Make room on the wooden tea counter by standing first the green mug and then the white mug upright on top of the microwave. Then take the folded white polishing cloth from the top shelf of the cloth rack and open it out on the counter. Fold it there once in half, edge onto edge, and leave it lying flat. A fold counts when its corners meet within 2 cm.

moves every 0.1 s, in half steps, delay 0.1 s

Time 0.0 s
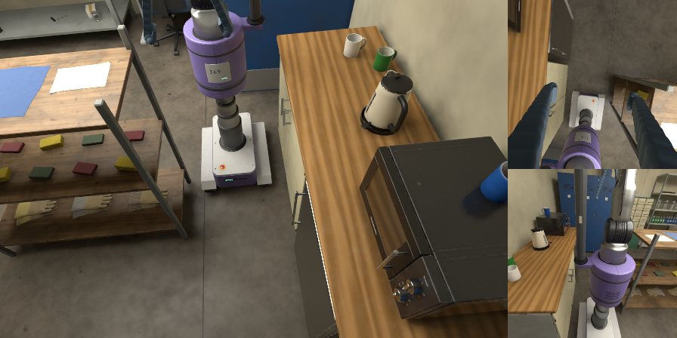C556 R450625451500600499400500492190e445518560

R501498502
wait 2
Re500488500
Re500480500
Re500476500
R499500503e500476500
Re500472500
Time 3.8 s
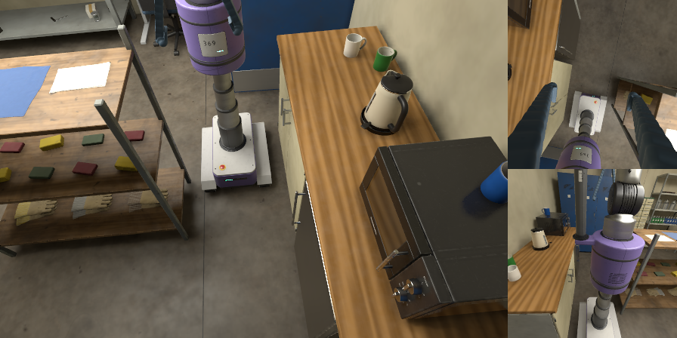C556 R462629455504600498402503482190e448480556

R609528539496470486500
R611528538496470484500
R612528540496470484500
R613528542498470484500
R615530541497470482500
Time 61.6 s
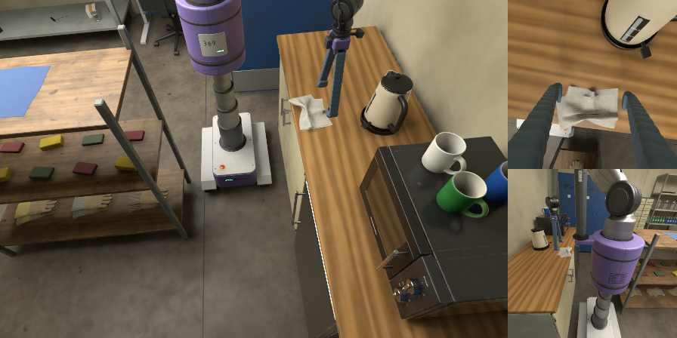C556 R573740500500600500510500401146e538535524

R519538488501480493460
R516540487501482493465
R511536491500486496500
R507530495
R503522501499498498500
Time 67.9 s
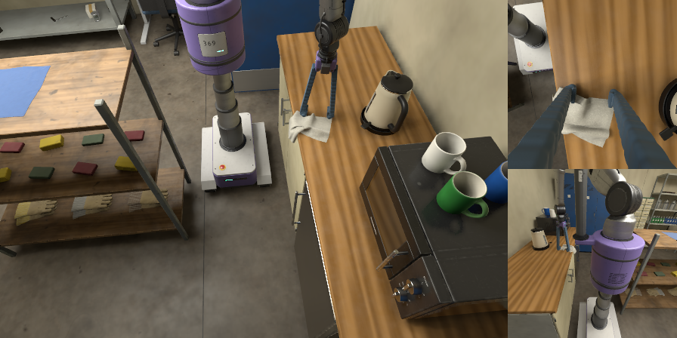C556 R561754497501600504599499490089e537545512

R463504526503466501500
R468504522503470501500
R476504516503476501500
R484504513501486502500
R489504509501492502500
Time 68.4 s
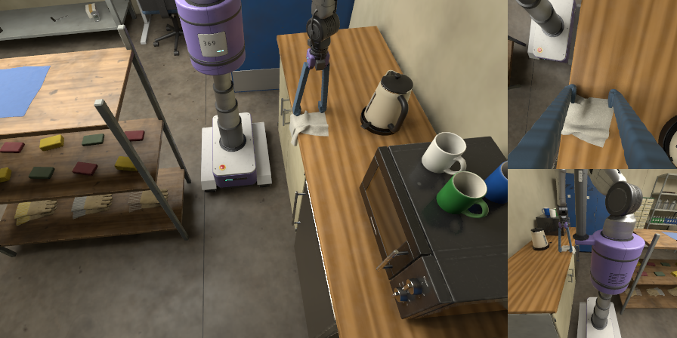C556 R554754501500600504599500514090e536543512

hold
hold
hold
hold
hold
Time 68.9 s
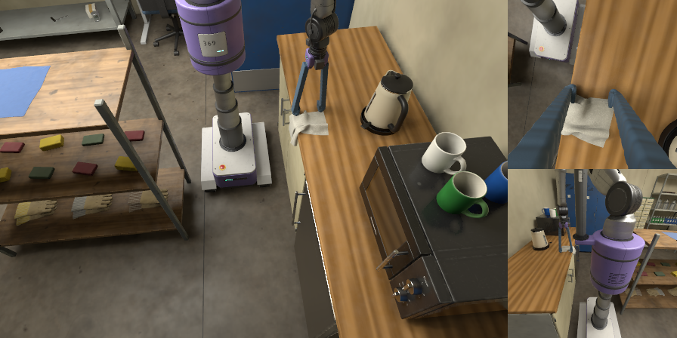C556 R553754502500600504599500515090e536543512

hold
hold
hold
hold
hold
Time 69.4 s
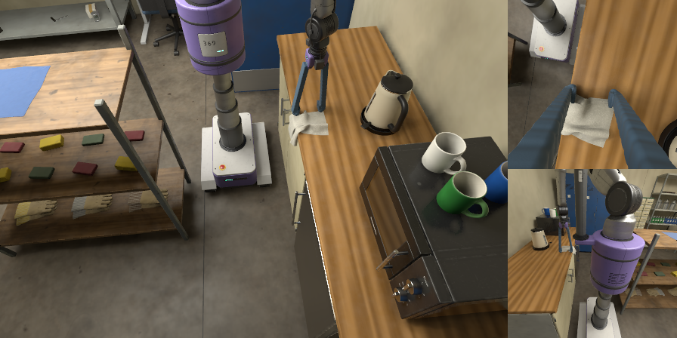C556 R553754502500600504599500515090e536543512

R502504504
R512504504
R526504505
R541506505
R552506505
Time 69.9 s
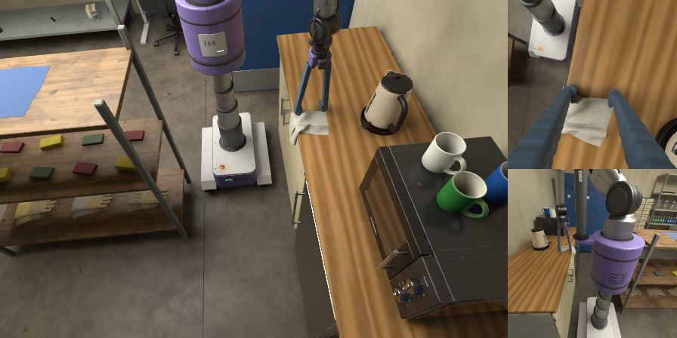C556 R558754502500600504599500515089e538544514

R556506505
R555506507
R555506507
R552506505
R541506505
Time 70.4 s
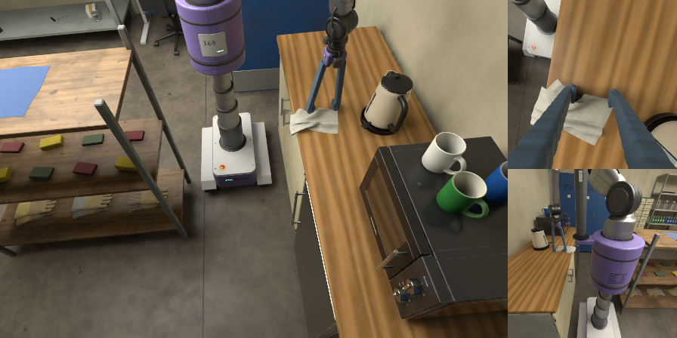C556 R573754503500600504599500515089e544547519

R528506506
R514506503
hold
hold
R501494502
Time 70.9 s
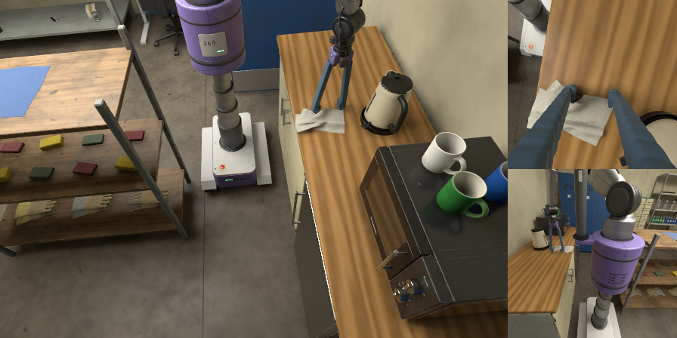C556 R577754504500600505599499515089e546548521

R500486504501500502508
R495478509501504502500
R491474510500508500535
R484482509500516500500
R479494507500522500527
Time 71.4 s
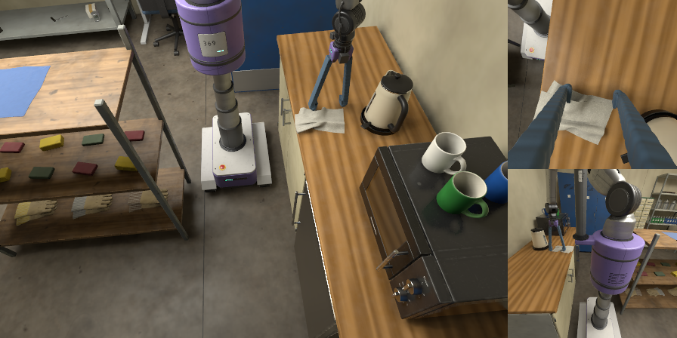C556 R575750506500600505600500509124e544543522

R480502504500522500500
R484508504501516502500
R491516504501508502500
R496524502
R498522501
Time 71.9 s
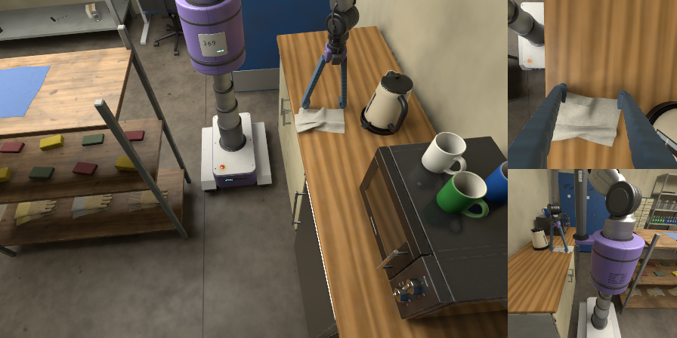C556 R571754506500600505600500496140e544546520

R499514503
R499506503
hold
hold
hold
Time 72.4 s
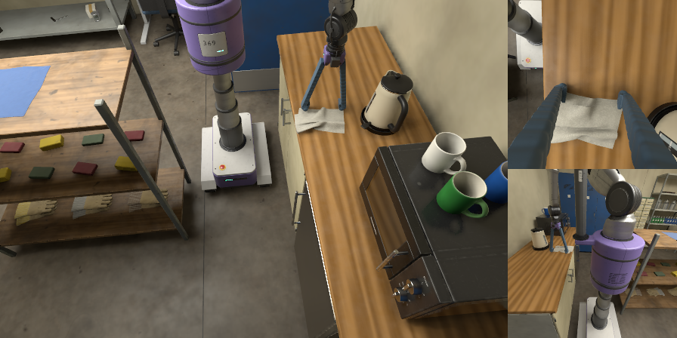C556 R571755506501600505600499497140e544547520

R499506503501502502500
R501506502501504502500
R501506502501508502500
R503506501501514502500
R504506500501522502503
R506506500501530502500
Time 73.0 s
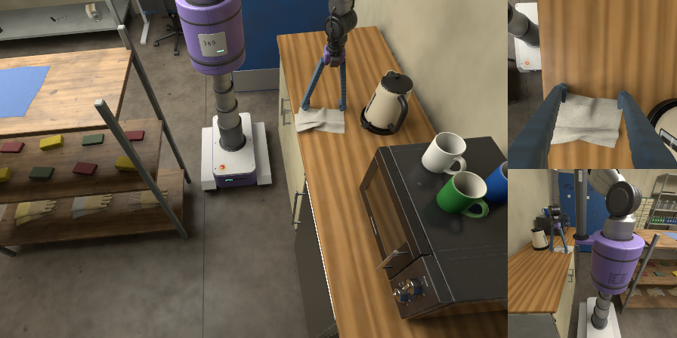C556 R572755506501600504599499489141e544547520

R508506499501534502500
R508506499500536500500
R506506498500536500500
R506506498500536500500
R508506499500536500503
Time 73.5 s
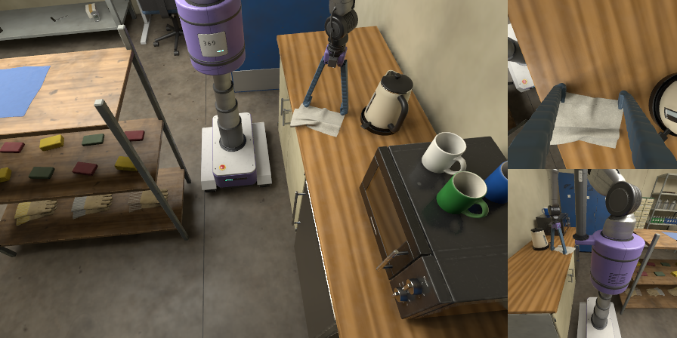C556 R574755505503600504591499458144e545547520

R507506497500538500500
R508506494502538499507
R507506495502536499500
R504504494500536500500
R502504495500536500500
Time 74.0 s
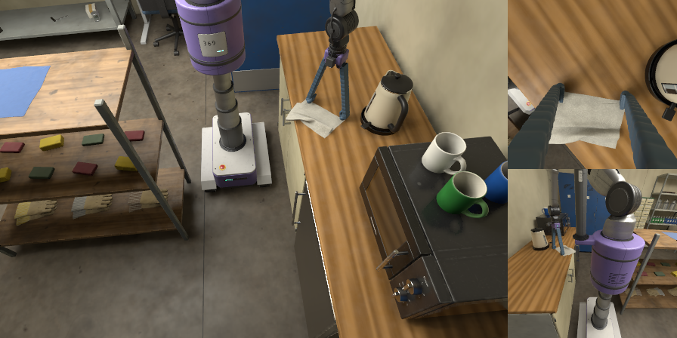C556 R576756503504600503572499431153e545547520

R500506494500538500500
R497506493500538500500
R495506493500536500500
R494504496500536500500
R494504496500538500500
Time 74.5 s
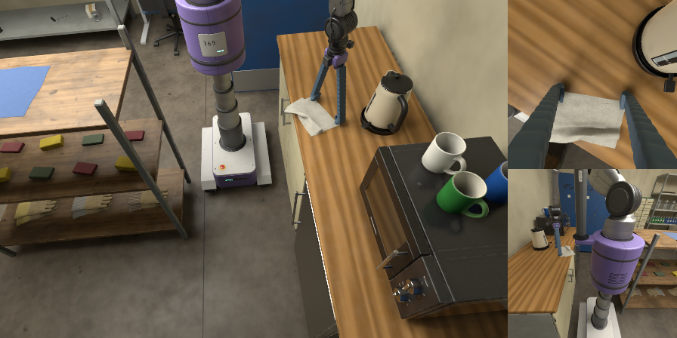C556 R575756501505600501545499411153e544547519

R492506497500536500500
R491506495500536500500
R491506495500532500500
R492506497500526500500
R495506498500518500500
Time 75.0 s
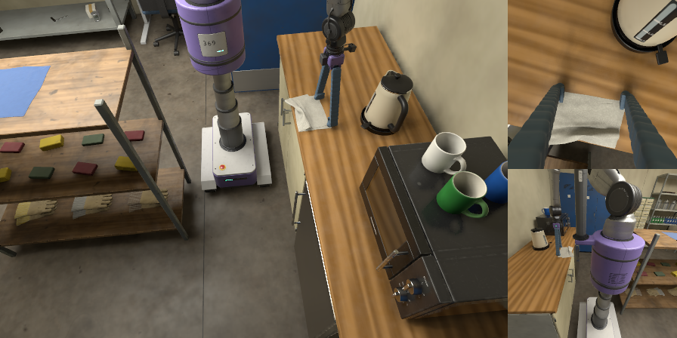C556 R573756500505600500516499401153e543547518

R496506500500512500500
hold
hold
hold
R494506500
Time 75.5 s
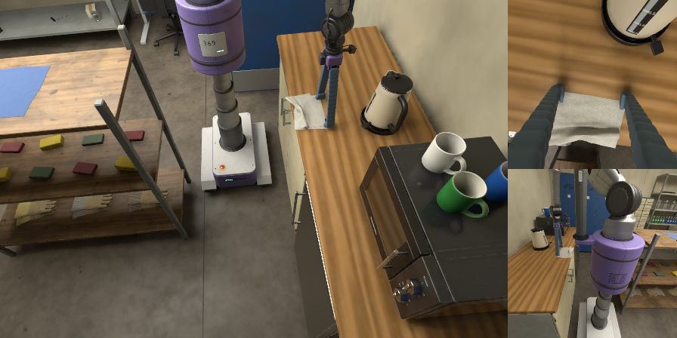C556 R572756500505600500509499400153e543547518

R485506500
R468506500
R450506499
R438508497
R434508497
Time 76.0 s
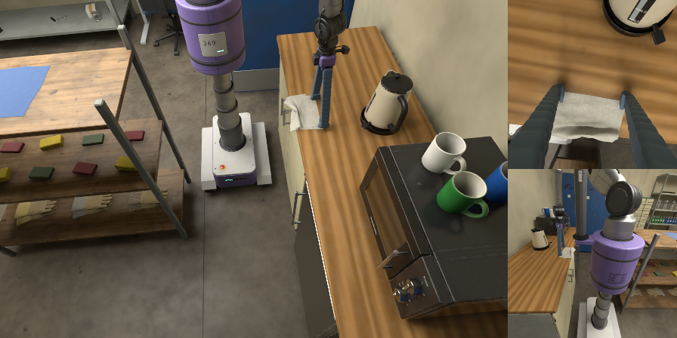C556 R563756499505600500508499400153e539545514

R432508498
R432508502501496502500
R432508509503494503500
R440508518505494502500
R456508514506494500500
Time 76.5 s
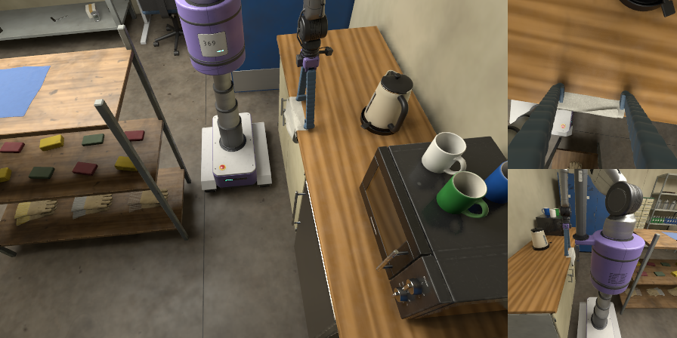C556 R547756499502600500512500401153e533543509

R472510505505494496500
R484510498502492495500e485512474
R492510497500490496500
R499516487498508496500
R493522488499516498500
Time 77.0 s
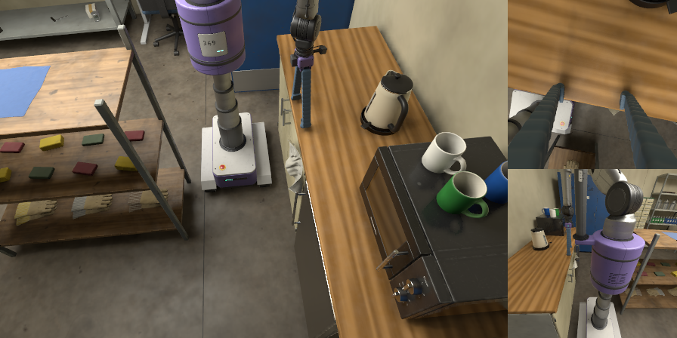C556 R544756499504600502515501401152e530543506

R496510486497516499500
hold
hold
hold
hold
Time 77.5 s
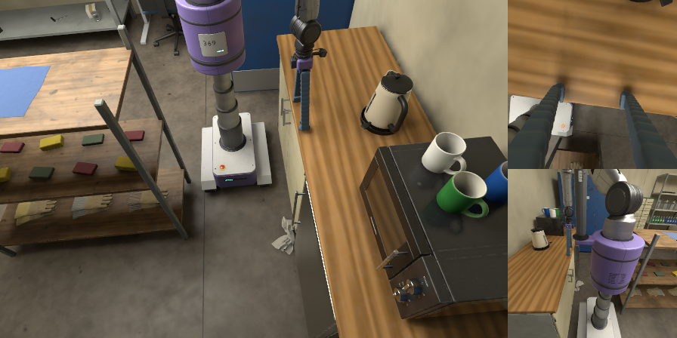C556 R544756497504600500509500400152e530543506

hold
hold
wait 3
R492494497
R482486492501502497500
R472468485501502493500
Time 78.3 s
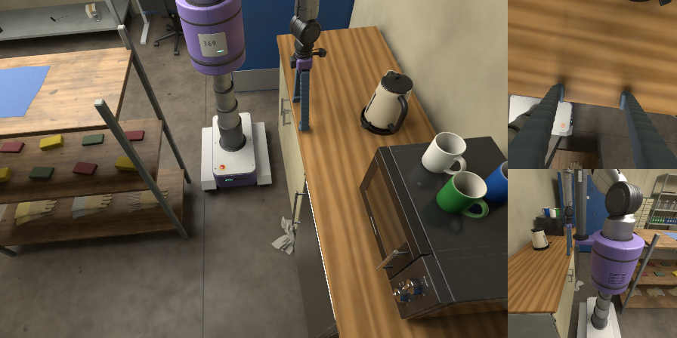C556 R542755495505600500509500400152e528542505

R465450473501502491500
R460442460499502492500
R457448455500502494492
R461466453500510496500
R465484452503518497485
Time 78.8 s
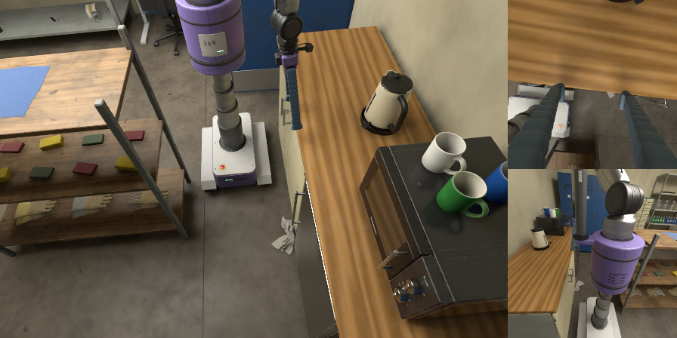C556 R532742484512599500504499400144e509531499

R469498452504522500500
R471506451505524502500
R472510453505524502491
R471510451502524504500
R470512449500524504500
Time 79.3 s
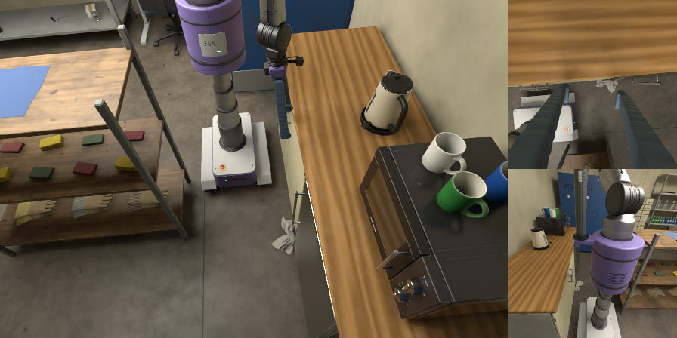C556 R524745471513599501482503402127e499534490

R474512452500524506492
R475512454500522506500
R475512454502522506500
R473512457503522503491
R473514457502522506500
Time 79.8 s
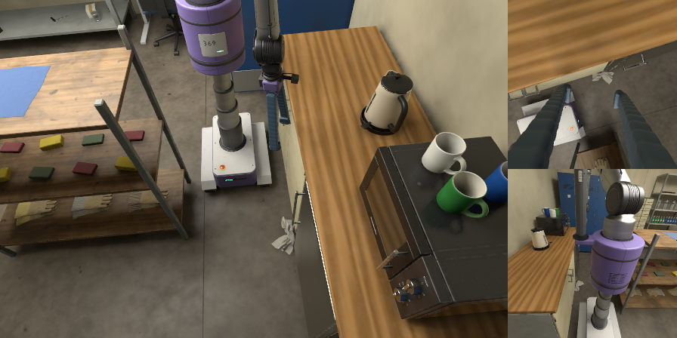C556 R517749458510600502462506408110e494540483

R473518455501524508500
R472522453499526509491
R469528452498530510500
R470534448496532510492
R474540452495534509500
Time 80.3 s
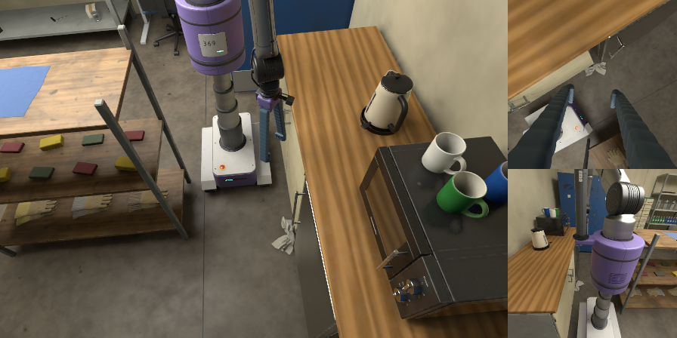C556 R509756444503600502439503421093e492549476

R476546453496534506492
R477558455497532503500
R480574456496532502494
R485590463496530502500
R489600472496528502494
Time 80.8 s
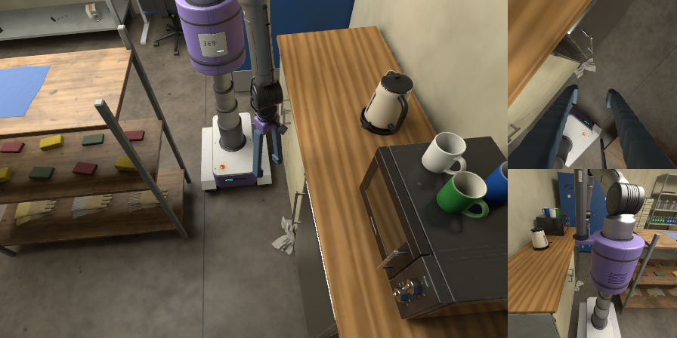C556 R503775432500600502418501443079e490568465

R497604482496524500500
R502606490496524500495
R505608496496524500500
R506608500496522500494
R509606501496522500500
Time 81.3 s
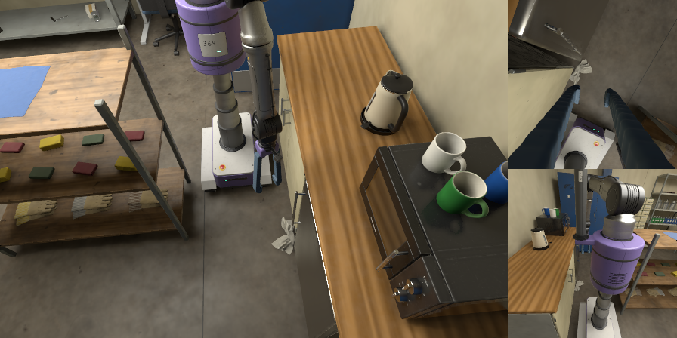C556 R504806429499600502407500463062e493597458

R509606501496522500495
R506608500496522500500
R506608500495524498494
R506606500497524497500
R506604500497522497495
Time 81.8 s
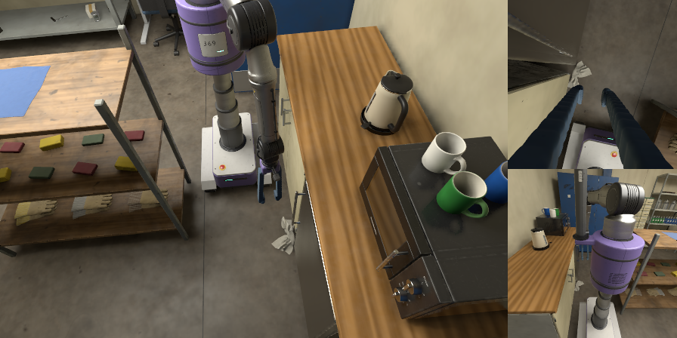C556 R506836428499600502401500484051e495627458

R506592498496520500500
R506576500496516500500
R504552500495510498500
R501532502497506497500
R500512500497504499500
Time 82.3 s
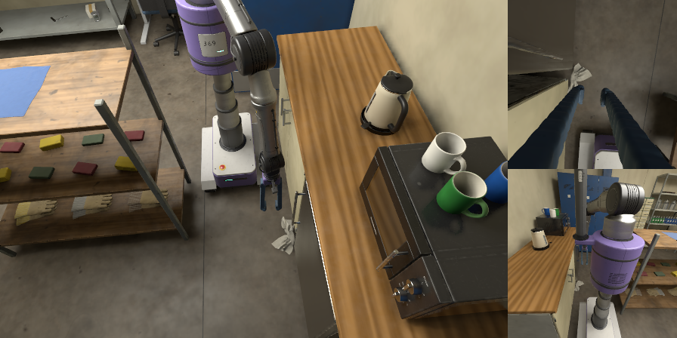C556 R507855428500600501400500497046e494647460

hold
hold
hold
hold
hold
hold
